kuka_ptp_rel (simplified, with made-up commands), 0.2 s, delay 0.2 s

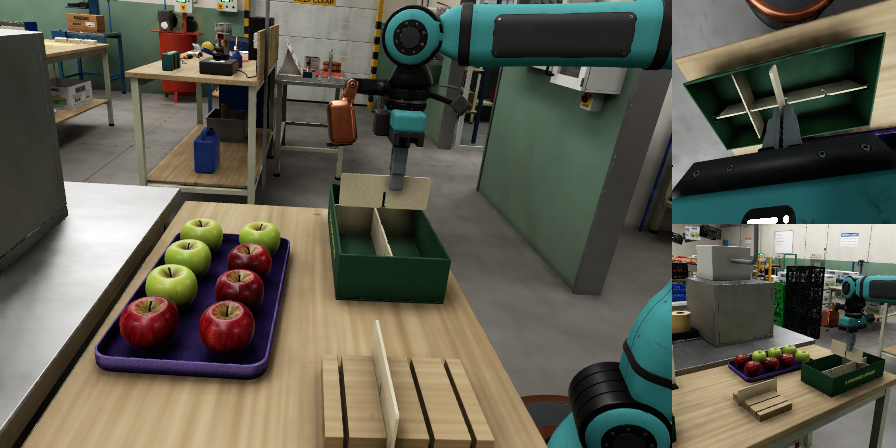R joints 14 -16 111 0 85 -18, 481 -106 994, -1 0 -100, -7 100 0, 2. Camera 591 675 1238, -2 -92 -39, -100 -1 8

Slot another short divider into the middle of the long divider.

PTP_REL {A1 0.05, A2 0.07, A3 2.36, A4 0.07, A5 -2.64, A6 0.20}
GRIP(0.0)
